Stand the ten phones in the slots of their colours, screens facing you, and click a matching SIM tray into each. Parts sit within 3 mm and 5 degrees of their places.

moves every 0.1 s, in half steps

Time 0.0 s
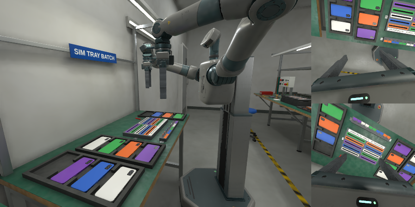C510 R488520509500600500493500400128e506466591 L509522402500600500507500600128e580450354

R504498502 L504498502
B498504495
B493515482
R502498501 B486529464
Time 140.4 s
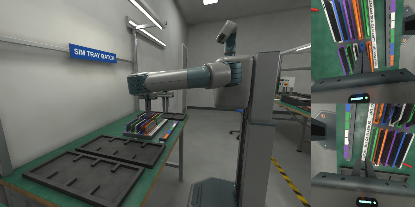C510 R520574533499600500407499536013e559498608 L487572495500600500593500464001e483508411

R613530412e467528466
R566546396e440536434
R527560405e438552427
R506568433e456552446
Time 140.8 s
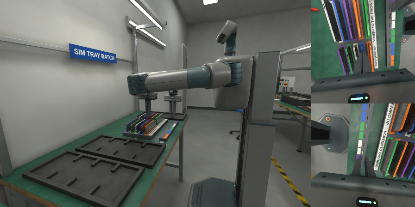C510 R533582517500600500407500536013e552503600 L486572495500600500593500464001e483508411

R501556468e482546472
R500536489e495526491
Re501516498
hold
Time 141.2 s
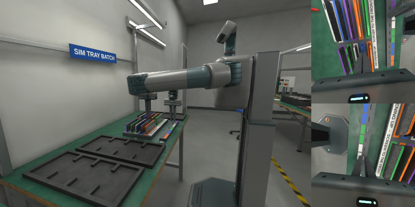C510 R533588514500600500407500536013e549509596 L486572495500600500593500464001e483508411

hold
hold
hold
L502498501
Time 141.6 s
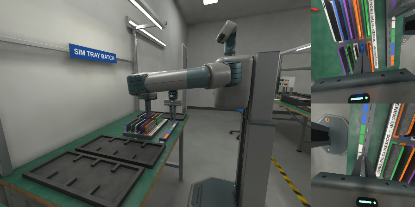C510 R533588514500600500407500536013e549509596 L486572495500600500593500464001e483508411

hold
R503500499 L503500499
R503504499 L502504496
R503508499 L500508496
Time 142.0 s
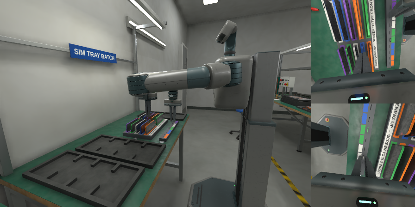C510 R533589514500600500407500536013e549509596 L486573495500600500593500464001e483508411

R503510499 L499508493
R503512499 L500510496
R502512501 L501510498
R500512500 L502512501
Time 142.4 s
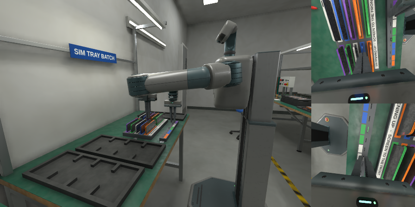C510 R533590514500600500407500536013e549511596 L486574494500600500593500464001e483509410

R500508500 L502514501
R502506501 L504514502
L504514500
L503510499
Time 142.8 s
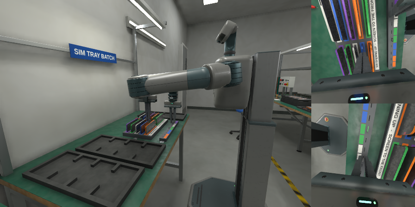C510 R533592514500600500407500536013e550512596 L486577495500600500593500464001e483511410

hold
hold
hold
R501498498500500500486 L502498501500500500512
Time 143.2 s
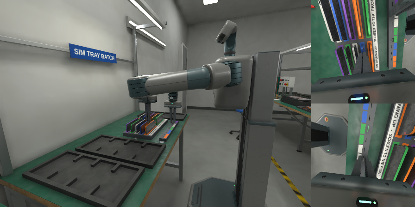C510 R533592514500600500407500536013e550512596 L486577495500600500593500464006e483511410

hold
hold
hold
hold
R502480501 L491500505
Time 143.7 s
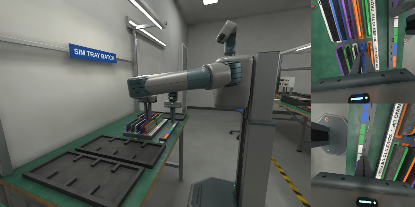C510 R533592514500600500407500536001e549512596 L486577495500600500593500464013e483511410

R502456501 L476502509
R509426515 L476510509
R516402533 L489520504
R505404563 L502520501
